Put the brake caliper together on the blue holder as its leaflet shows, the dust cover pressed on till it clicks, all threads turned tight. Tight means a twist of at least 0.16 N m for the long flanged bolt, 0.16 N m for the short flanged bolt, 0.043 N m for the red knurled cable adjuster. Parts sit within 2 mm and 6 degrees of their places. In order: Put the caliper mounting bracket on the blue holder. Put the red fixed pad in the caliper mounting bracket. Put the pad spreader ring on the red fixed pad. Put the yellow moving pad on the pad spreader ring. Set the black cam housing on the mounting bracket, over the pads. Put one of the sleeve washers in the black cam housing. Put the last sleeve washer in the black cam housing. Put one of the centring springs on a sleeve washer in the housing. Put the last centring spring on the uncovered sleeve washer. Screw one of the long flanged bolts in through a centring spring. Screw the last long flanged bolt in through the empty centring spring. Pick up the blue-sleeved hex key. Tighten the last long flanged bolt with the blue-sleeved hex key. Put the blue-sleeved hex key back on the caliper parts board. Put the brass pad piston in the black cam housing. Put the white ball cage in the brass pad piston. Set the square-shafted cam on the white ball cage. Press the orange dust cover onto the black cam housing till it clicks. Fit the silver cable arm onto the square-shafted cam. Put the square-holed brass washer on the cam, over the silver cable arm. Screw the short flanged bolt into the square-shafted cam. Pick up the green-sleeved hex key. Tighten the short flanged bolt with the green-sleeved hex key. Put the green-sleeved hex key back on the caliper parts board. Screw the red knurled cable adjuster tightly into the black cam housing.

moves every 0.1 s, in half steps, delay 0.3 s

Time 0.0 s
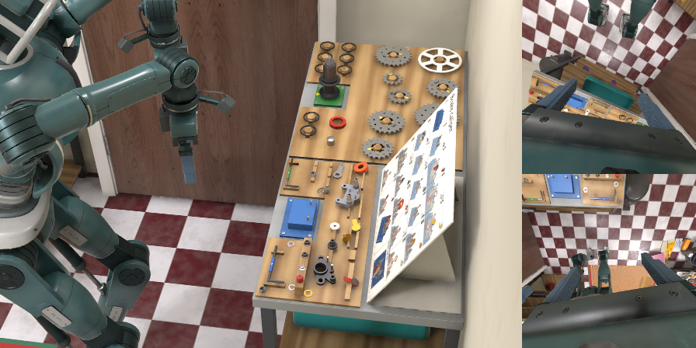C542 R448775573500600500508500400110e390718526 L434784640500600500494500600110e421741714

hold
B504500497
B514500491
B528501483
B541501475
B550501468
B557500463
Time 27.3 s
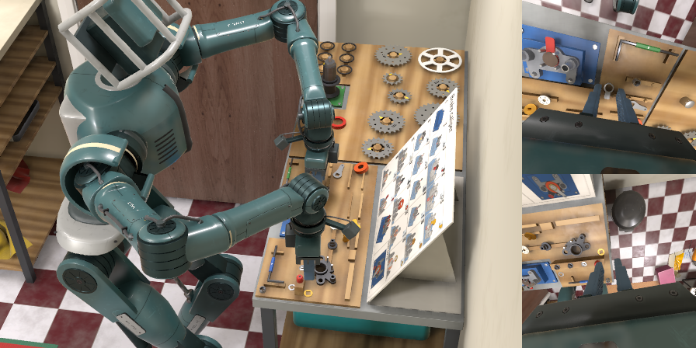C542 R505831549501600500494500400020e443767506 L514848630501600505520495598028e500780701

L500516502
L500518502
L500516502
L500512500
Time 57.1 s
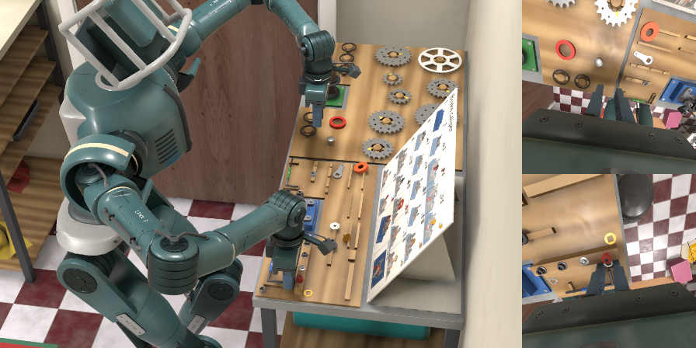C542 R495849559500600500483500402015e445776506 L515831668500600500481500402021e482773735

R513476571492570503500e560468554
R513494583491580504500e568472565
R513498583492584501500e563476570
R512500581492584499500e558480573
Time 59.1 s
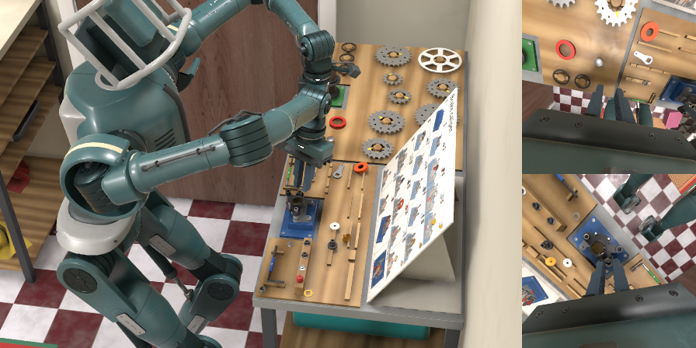C542 R503839619486597482423501564015e477760567 L515831668500600500481500402021e482773735

R500508500
hold
R498502500
R498502498
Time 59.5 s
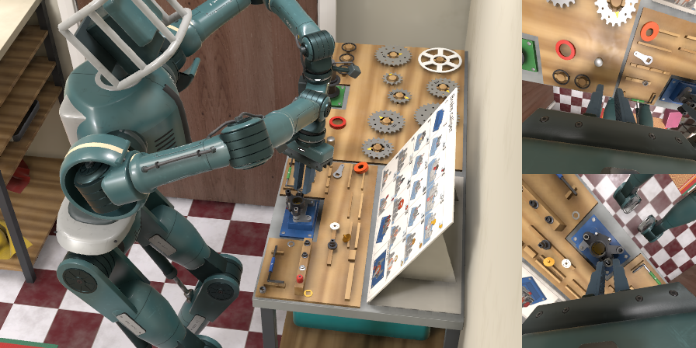C542 R503841619486598483423500564015e478760566 L515831668500600500481500402021e482773735

R497502496
hold
R497500496
R500500498507500495500
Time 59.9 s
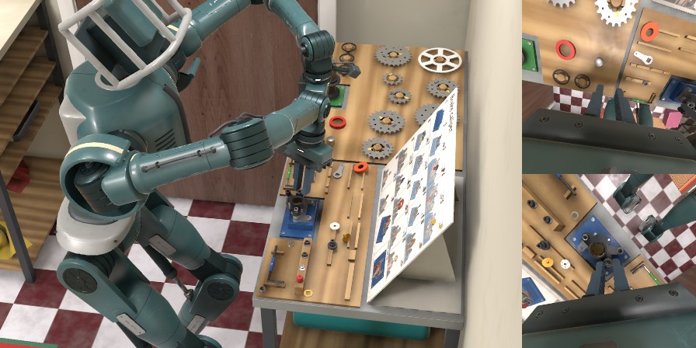C542 R503841619486598483423500564015e478761566 L515831668500600500481500402021e482773735

R500502498512500490500
R500502500516500487500
R502502500514500487500
R502502500514500487500
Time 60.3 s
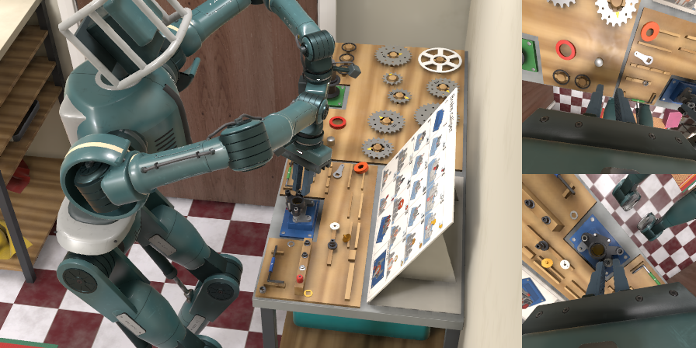C542 R502841619489599487423500564015e477760564 L515831668500600500481500402021e481773735

R502502500512500488500
R500502500507500493500
R500500500
hold
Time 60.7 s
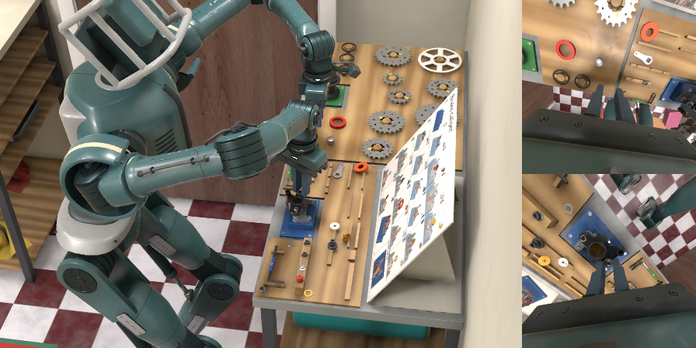C542 R503842619499600498423500564015e476758557 L515831668500600500481500402021e482773735

hold
R500506500
R500510500500500500511
hold
hold
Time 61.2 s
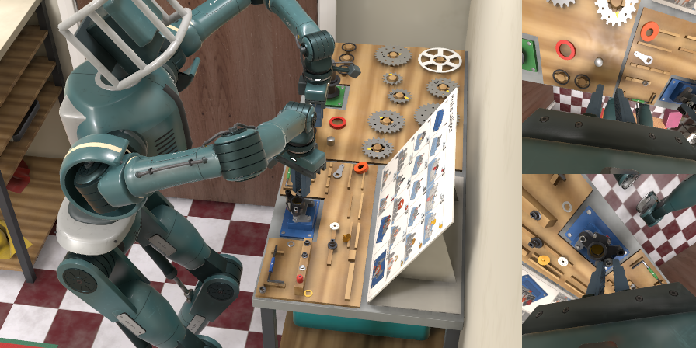C542 R503842619501600500423501564015e475758555 L515831668500600500481500402021e482773735

R500502500
hold
R502496500
R500486498
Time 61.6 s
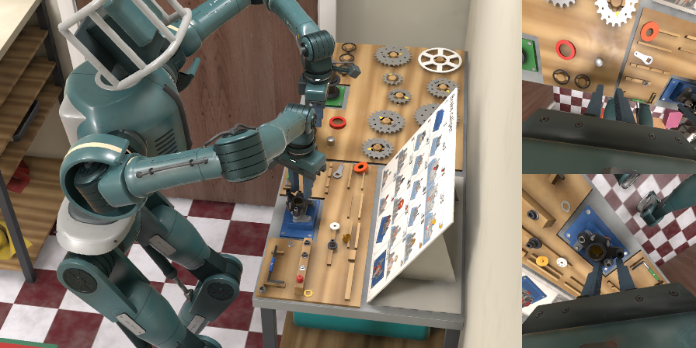C542 R503843619501600500423501564026e475758555 L515831668500600500481500402021e482773735

R498466488502496500500
R493452473502490500497
R484466434500478502500e469478438
R474492399498466502500
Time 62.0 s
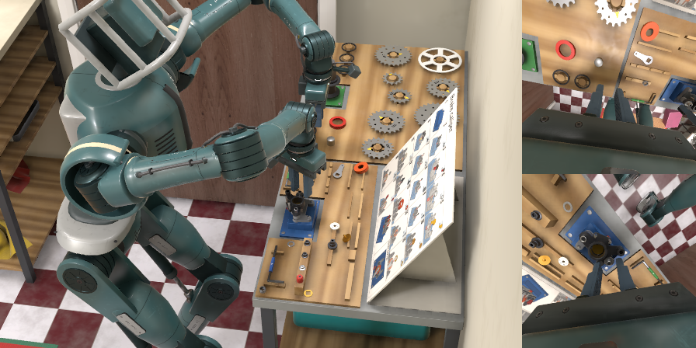C542 R502841618501600500423501563026e475758555 L515831668500600500481500402021e482773735

R472514387498464500500
R474530397500466500500
R482546434500478502500
R491552471498490502500
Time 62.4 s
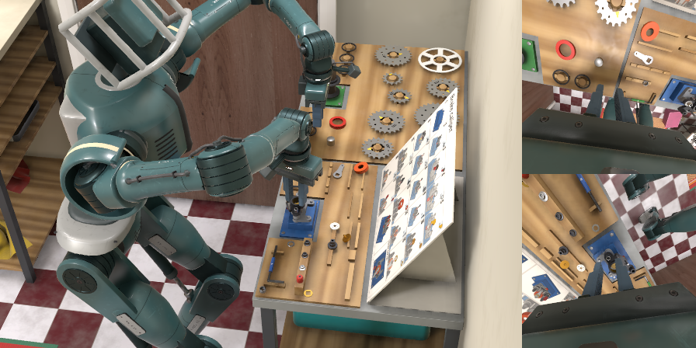C542 R499836602500600500412500547023e468754541 L515831668500600500481500402021e481773735

R497536492
hold
hold
hold
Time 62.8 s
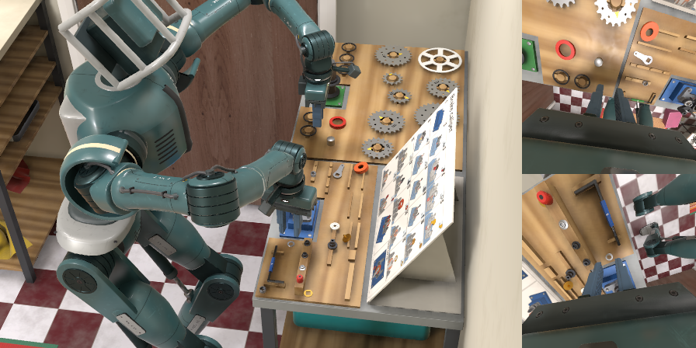C542 R495845589500600500406500534023e463760528 L515831668500600500481500402021e481773735

R500514500
R500530500
R500536500
R502534500500500498500e510508508
R500524500
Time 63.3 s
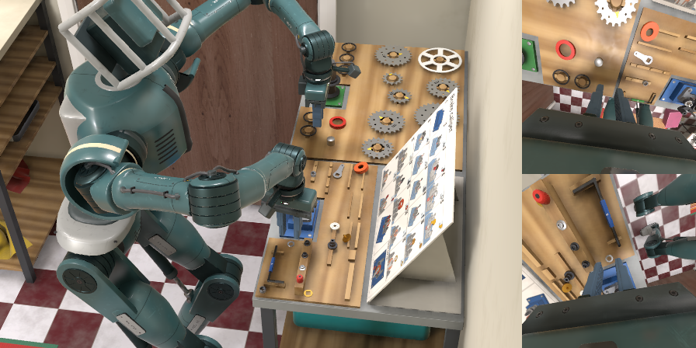C542 R495847589500600500406500534023e464761529 L515831668500600500481500402021e481773735

R500512502
R498506500
R500504500500500500489
hold
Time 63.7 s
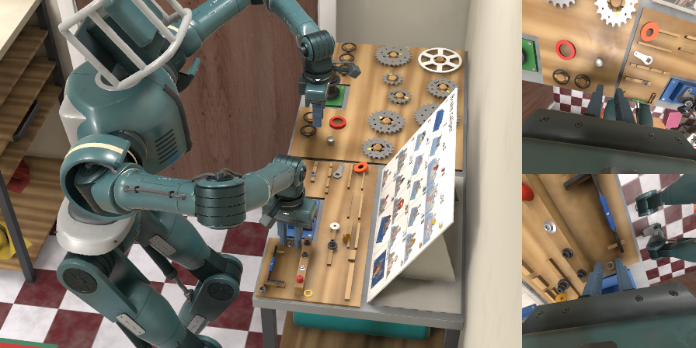C542 R496854590500600500406501534023e466763530 L515831668500600500481500402021e482773735

hold
hold
hold
hold
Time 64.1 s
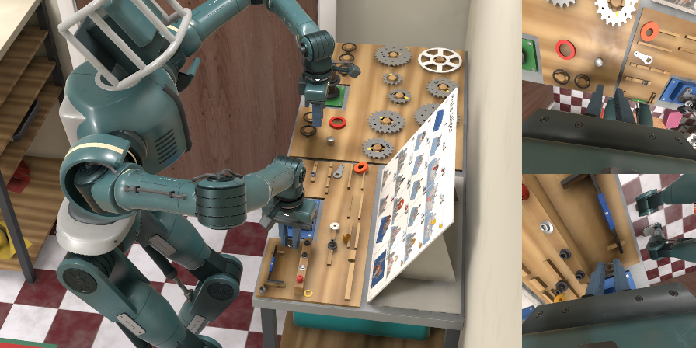C542 R496854590500600500406501534015e467764530 L515831668500600500481500402021e482773735

hold
R500498500
R500488500
R500464500
R500442502502498500500
R504422513506486501500
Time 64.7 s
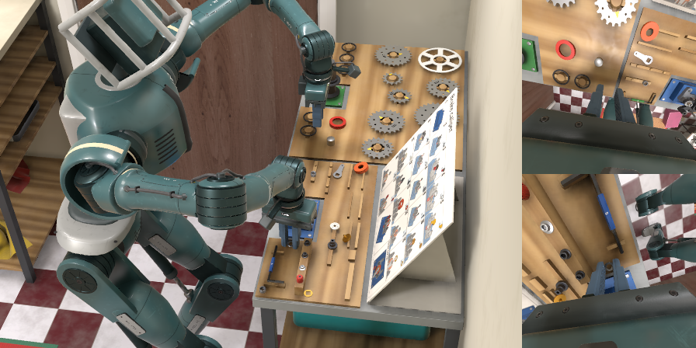C542 R496854590500600500406500534015e467764530 L515831668500600500481500402021e482773735

R509418527513470502500
R516442546522448500500
R518474558528434499500
R515510548524446498500
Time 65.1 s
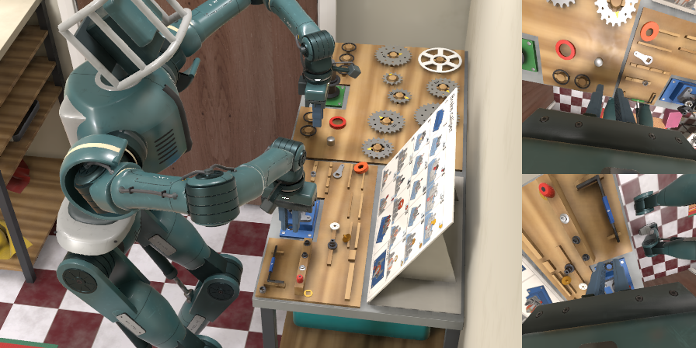C542 R496840592500600503404499527015e463759528 L515831668500600500481500402021e481773735

R508532531516468497500e515530503
R502524514509486496500
R501508504
R500502500500500500500
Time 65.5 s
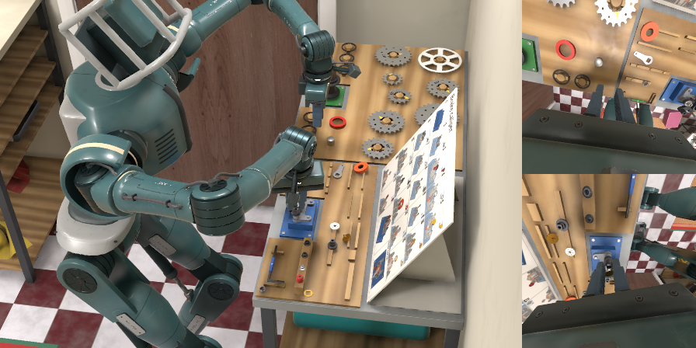C542 R499837602496598519401499486015e465764527 L515831668500600500481500402021e481773735

hold
hold
R500504502494502501500
R501506504490502502500
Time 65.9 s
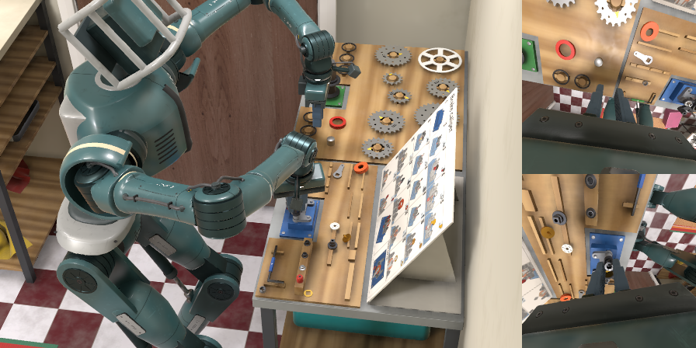C542 R499839603496598522402500483015e466766528 L515831668500600500481500402021e482773735

R500506502
R500506500
R500506500
R500504500498500500500
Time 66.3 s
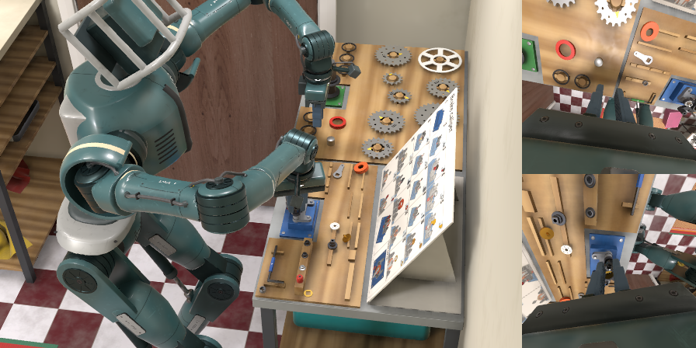C542 R499840604496598518401498484015e467766530 L515831668500600500481500402021e482773735

R500502502
R501500504
hold
R499500504
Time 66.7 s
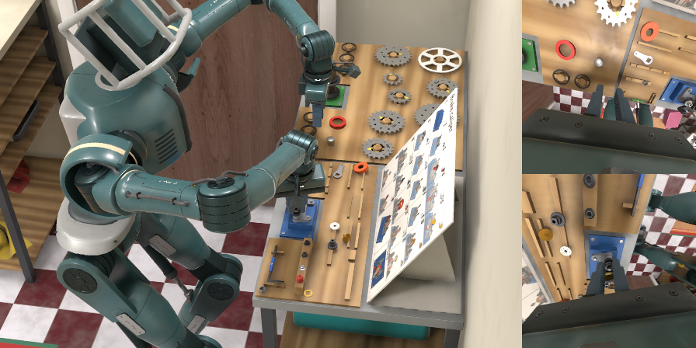C542 R499841604495598517401498484015e468766531 L515831668500600500481500402021e482773735

R500502502491500497500
R500502502483500497500
R500502500481500497500
R500502500481500495500
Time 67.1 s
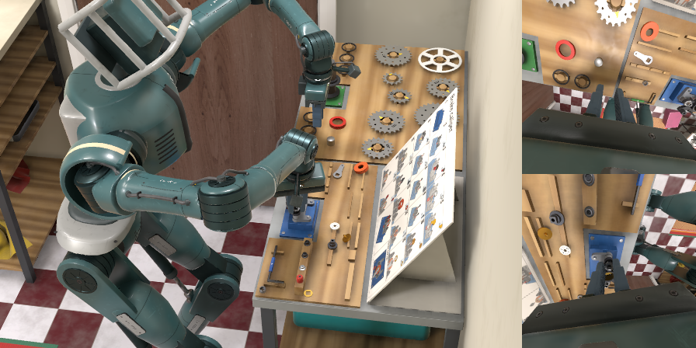C542 R499841604496599516401498484015e468766531 L515831668500600500481500402021e482773735

R502502500481500495500
R502502500483500497500
R500502500491500497500
hold
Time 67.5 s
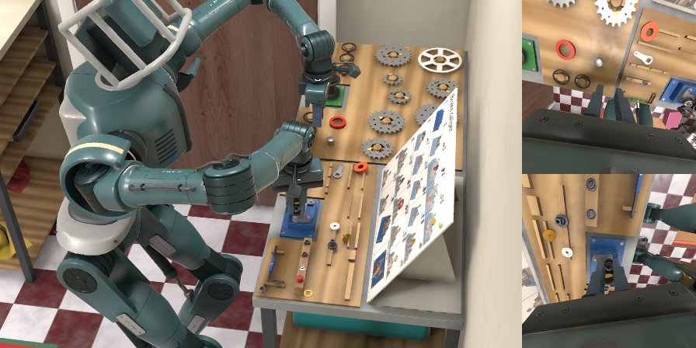C542 R499842604499600501401499484015e471762538 L515831668500600500481500402021e482773735

hold
hold
R500504500
R500510500500500500511
hold
